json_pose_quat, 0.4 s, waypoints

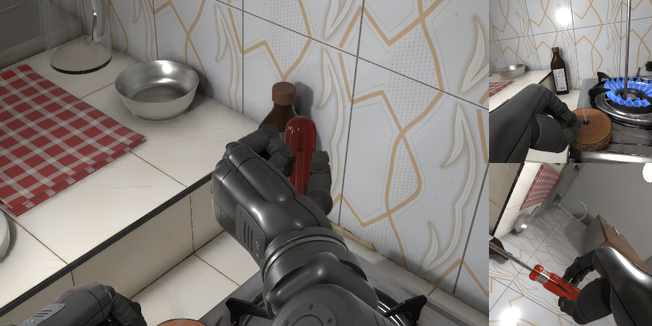R 786 55 275, 98 20 -3, -20 98 -1, 17, tips 15 30 124, 24 63 125, 7 63 125, -10 43 56, -22 41 51. L 690 167 31, 49 -42 -76, -87 -32 -38, 0, tips 14 -42 123, 22 -51 126, 4 -50 125, -13 -51 122, -28 -53 109. Base. Camera 387 -188 626, 63 47 -61, 60 -80 0
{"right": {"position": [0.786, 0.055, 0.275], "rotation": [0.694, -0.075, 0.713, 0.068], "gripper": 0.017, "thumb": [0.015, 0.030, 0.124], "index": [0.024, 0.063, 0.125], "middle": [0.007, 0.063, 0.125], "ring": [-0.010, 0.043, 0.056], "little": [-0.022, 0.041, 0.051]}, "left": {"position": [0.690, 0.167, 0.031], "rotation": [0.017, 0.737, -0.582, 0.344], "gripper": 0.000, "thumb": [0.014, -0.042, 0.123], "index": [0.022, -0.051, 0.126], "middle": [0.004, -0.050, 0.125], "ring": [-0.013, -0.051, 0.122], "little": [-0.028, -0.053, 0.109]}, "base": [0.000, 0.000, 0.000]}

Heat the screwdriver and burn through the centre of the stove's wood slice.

{"right": {"position": [0.787, 0.054, 0.273], "rotation": [0.693, -0.068, 0.714, 0.075], "gripper": 0.002, "thumb": [0.018, 0.055, 0.115], "index": [0.021, 0.050, 0.121], "middle": [0.006, 0.050, 0.120]}, "left": {"position": [0.689, 0.167, 0.027], "rotation": [0.019, 0.738, -0.581, 0.341], "thumb": [0.014, -0.044, 0.123], "index": [0.021, -0.048, 0.125]}}
